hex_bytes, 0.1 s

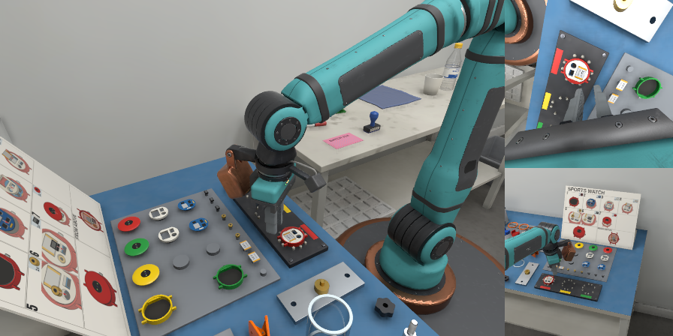R 32 445 500, 0 100 0, -43 0 -90, 20. Camera 1302, -2 53 85, 100 3 0

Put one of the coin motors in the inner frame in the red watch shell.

7A18138038027FA728D12
